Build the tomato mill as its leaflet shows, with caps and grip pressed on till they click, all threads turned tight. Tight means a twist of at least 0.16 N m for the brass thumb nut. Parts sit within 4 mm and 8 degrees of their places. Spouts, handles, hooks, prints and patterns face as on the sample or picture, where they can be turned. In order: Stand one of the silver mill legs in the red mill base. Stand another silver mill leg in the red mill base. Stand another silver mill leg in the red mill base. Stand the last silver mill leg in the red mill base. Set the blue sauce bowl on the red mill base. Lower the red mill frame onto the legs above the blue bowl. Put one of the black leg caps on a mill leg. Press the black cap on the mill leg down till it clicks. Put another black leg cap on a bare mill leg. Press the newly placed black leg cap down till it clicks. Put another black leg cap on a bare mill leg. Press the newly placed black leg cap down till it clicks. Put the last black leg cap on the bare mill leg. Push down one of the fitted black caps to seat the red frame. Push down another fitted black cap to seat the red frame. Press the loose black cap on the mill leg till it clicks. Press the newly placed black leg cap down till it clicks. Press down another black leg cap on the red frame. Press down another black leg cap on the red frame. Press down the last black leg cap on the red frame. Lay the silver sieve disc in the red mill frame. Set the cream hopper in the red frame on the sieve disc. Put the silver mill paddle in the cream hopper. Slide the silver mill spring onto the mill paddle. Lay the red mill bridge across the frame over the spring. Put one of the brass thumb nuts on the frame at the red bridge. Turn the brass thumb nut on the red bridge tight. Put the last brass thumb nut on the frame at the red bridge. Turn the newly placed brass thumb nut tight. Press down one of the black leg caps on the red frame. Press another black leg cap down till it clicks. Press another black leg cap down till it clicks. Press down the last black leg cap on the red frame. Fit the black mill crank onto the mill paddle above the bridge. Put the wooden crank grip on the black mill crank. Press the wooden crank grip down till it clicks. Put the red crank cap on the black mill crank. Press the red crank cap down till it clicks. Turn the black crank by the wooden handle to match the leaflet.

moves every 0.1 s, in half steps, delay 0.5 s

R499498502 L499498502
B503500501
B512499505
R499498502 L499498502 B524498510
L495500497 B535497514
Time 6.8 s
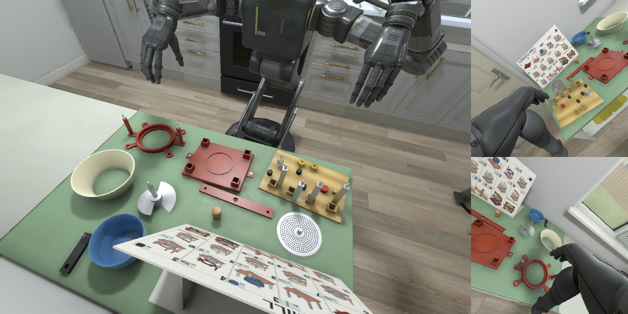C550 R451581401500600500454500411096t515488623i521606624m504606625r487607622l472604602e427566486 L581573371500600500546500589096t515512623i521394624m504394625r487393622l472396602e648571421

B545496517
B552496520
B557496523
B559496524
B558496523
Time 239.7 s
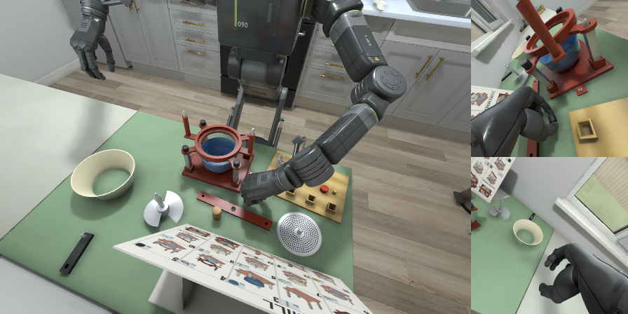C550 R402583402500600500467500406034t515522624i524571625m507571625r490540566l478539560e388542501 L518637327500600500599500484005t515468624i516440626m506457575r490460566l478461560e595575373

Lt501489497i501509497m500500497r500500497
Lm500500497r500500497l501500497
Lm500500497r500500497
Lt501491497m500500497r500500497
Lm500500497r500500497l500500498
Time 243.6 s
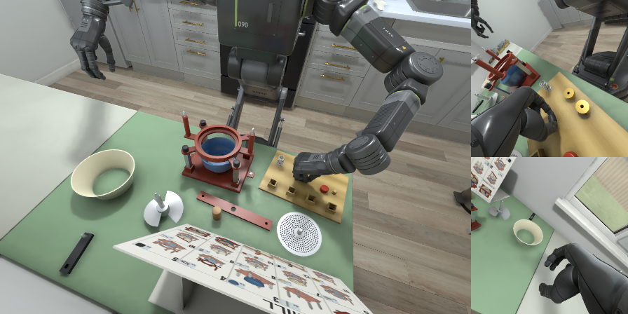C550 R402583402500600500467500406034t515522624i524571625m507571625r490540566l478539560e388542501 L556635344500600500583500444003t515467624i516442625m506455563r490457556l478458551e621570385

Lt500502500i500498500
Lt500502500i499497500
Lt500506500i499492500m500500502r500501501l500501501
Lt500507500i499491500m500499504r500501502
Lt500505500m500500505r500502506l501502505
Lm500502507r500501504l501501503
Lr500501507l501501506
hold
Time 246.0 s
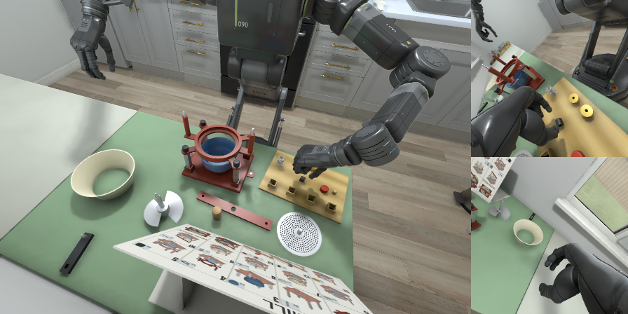C550 R402583402500600500467500406034t515522624i524571625m507571625r490540566l478539560e388542501 L555627344500600500583500444017t515475624i515431625m507457574r490459566l478461559e623567384

L501496505481462508500
L500498504480462506500
L501498503481462505500
L499500502480462502500
L499498502480462502500
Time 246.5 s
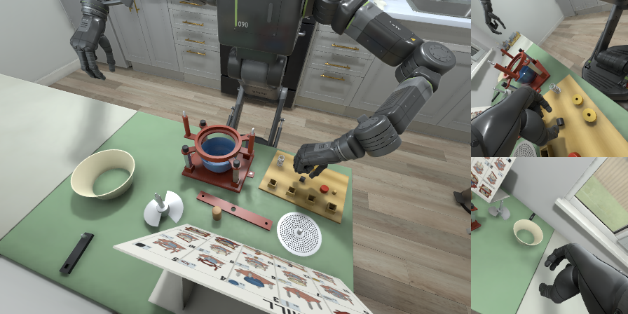C550 R402583402500600500467500406034t515522624i524571625m507571625r490540566l478539560e388542501 L555627344497600491591499459017t515475624i515431625m507457574r490459566l478461559e630565390

L498498503478464501500
L498498503479464499500
L498500503480462498500
L496500502480462498500
L497498501479462497500
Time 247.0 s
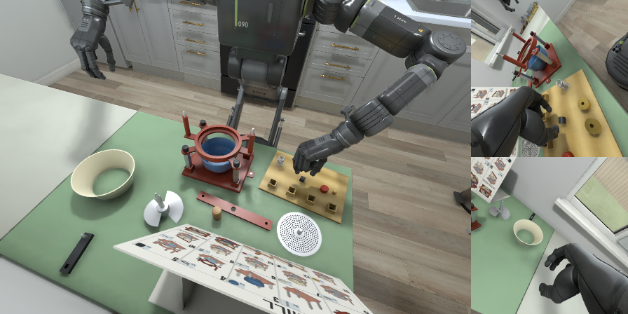C550 R402583402500600500467500406034t515522624i524571625m507571625r490540566l478539560e388542501 L556627344498597474600499490017t515475624i515431625m507457574r490459566l478461559e638561398

L496498500480462495500
L496500500481460493500
L497500498480460490500e474542485
L497498498480462490500
L495498497481462489500
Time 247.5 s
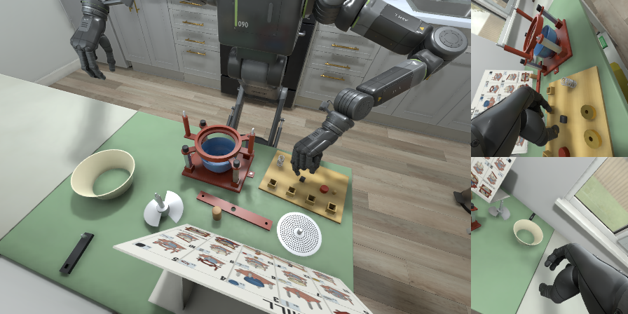C550 R402583402500600500467500406034t515522624i524571625m507571625r490540566l478539560e388542501 L555627344509591460598499521017t515475624i515431625m507457574r490459566l478461559e641561402

L496502500483462490500
L494502499484462488500
L496504500485462486500
L497506498486464485500
L497508498489466484500
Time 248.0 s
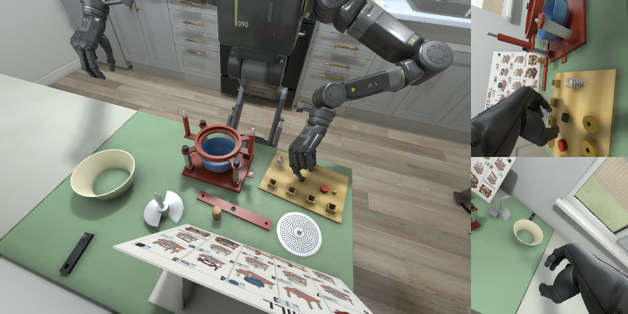C550 R402583402500600500467500406034t515522624i524571625m507571625r490540566l478539560e388542501 L555626344529582451586500551017t515475624i515431625m507457574r490459566l478461559e637570400

L498512499491474488500
L498514499495484492500
hold
hold
L503500499
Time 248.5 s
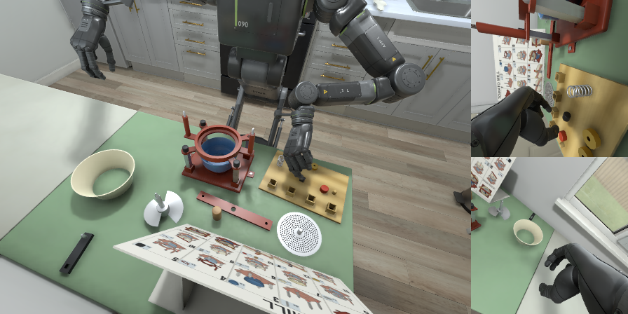C550 R402583402500600500467500406034t515522624i524571625m507571625r490540566l478539560e388542501 L555627344551572454566500575017t515475624i515431625m507457574r490459566l478461559e624584395

hold
hold
hold
hold
L503500499
hold
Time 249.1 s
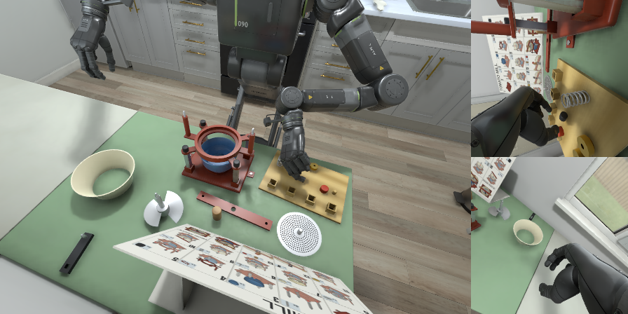C550 R402583402500600500467500406034t515522624i524571625m507571625r490540566l478539560e388542501 L555629344561567458557500582017t515475624i515431625m507457574r490459566l478461559e617590394

hold
L501500498
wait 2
L502508501
L502516501
L502524501
L502526501498502499500
L502526501e500502500
L503522499
L501510498
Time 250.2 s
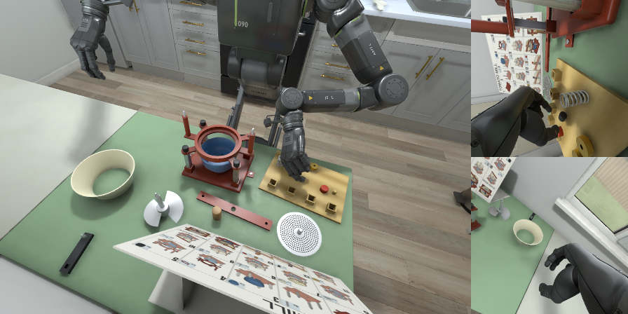C550 R402583402500600500467500406034t515522624i524571625m507571625r490540566l478539560e388542501 L555630344561567458557500582017t515475624i515431625m507457574r490459566l478461559e617590394

hold
L500500500
hold
hold
Lt500496500i500505500
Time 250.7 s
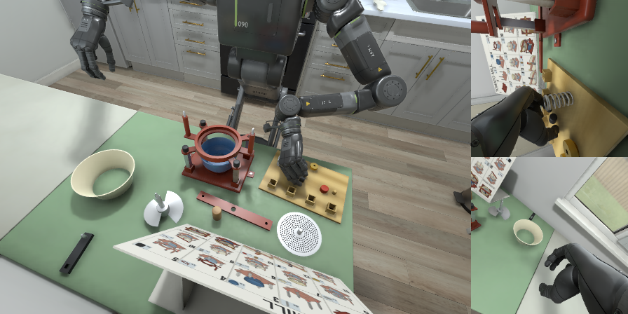C550 R402583402500600500467500406034t515522624i524571625m507571625r490540566l478539560e388542501 L555636344561566457557500582017t515475624i515431625m507457574r490459566l478461559e617591395

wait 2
Lt500497500i500505500
Lt500497500i500505500
hold
Lt500497500i501505500
Lt500497500i501506500
Lt501500500i500502499
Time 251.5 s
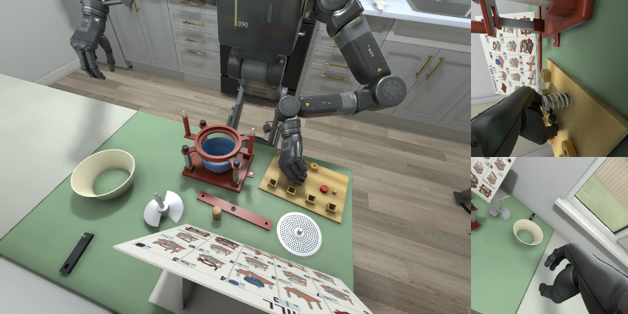C550 R402583402500600500467500406034t515522624i524571625m507571625r490540566l478539560e388542501 L555636344561566457557500582011t515472624i515435625m507457574r490459566l478461559e617591395

Lt501496499i501506498m500500499r500500499l501500499
Lt501492498i502508497m500500497r500500497l501500497
Lt500494498i501505498
Lt500495499i500503499m500500497r500500497
Li500504499m500500497r500500497l500500498
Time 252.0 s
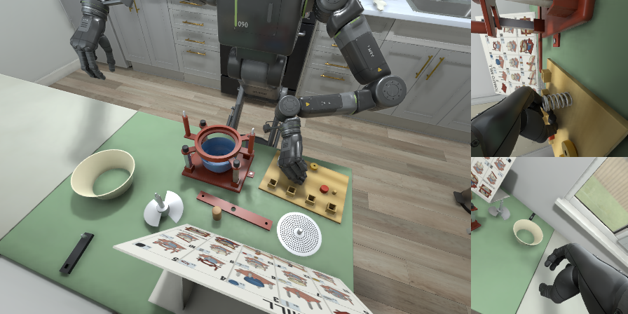C550 R402583402500600500467500406034t515522624i524571625m507571625r490540566l478539560e388542501 L555636344561566457557500582006t515469624i516439626m507457574r490459566l478461559e617591395

Lt500496499m500500497r500499498l500499498
hold
hold
L503490499502500504500
L503480499505500508500
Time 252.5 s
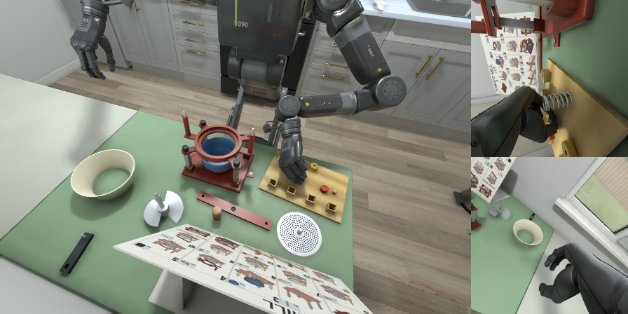C550 R402583402500600500467500406034t515522624i524571625m507571625r490540566l478539560e388542501 L555636344561566457557500582005t515469624i516441625m507457571r490459563l479461557e617591395

L502474497511496516500
L501480498516494524500
L499484497521492531500
L501488498522494534500
L502490497522494537500
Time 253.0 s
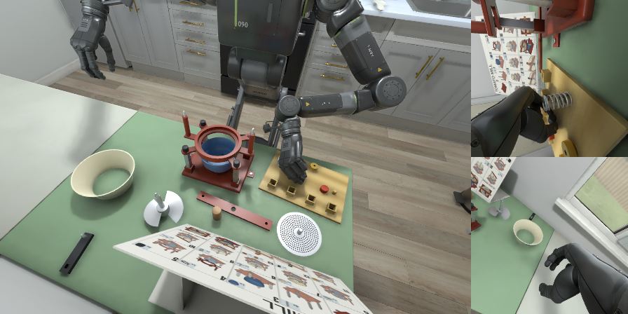C550 R402583402500600500467500406034t515522624i524571625m507571625r490540566l478539560e388542501 L555636344561567458557500582005t515469624i516441625m507457569r490459561l479460555e617591395

L504492498522492537500
L502494497522492537500
L502494497521492536500
L504496498520492537500
L504498498520492537500
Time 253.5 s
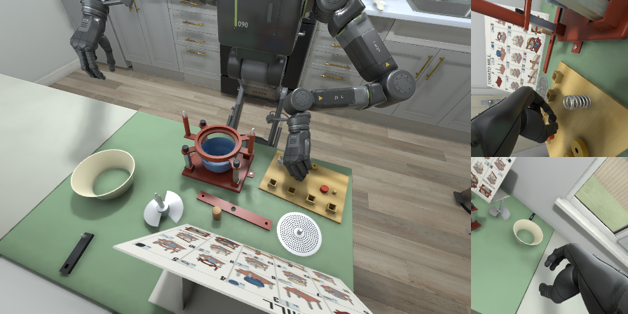C550 R402583402500600500467500406034t515522624i524571625m507571625r490540566l478539560e388542501 L554632344548583470554500584005t515469624i516441625m507457569r490459561l479460555e622586395

L504498498520494537500
L503498499520494537500
L504500498518492536500
L504500498518492536500e526472515
L504502498517492538500
